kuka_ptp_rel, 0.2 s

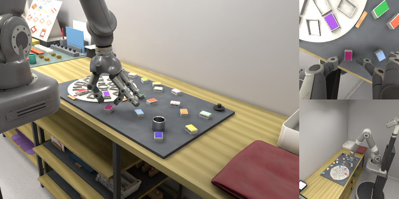R joints -26 22 -22 138 13 22 49, 427 29 64, 6 -3 -100, 42 -91 5, 38, tips 0 -32 175, 30 119 162, 0 30 178, -30 119 162. Torso joints 780. Base. Camera -212 -668 492, 72 56 -41, 63 -77 4

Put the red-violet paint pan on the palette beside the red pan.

PTP_REL {A1 1.59, A2 1.93, A3 2.03, A4 0.36, A5 2.38, A6 -3.55, A7 -0.72}
GRIP(30.4)
SET_thumb({thumb_x 0.0, thumb_y -0.7, thumb_z 0.0})
SET_index({index_x 0.0, index_y -0.7, index_z 1.5})
SET_middle({middle_x 0.0, middle_y -0.5, middle_z -1.0})
SET_ring({ring_x 0.0, ring_y -0.7, ring_z 1.6})
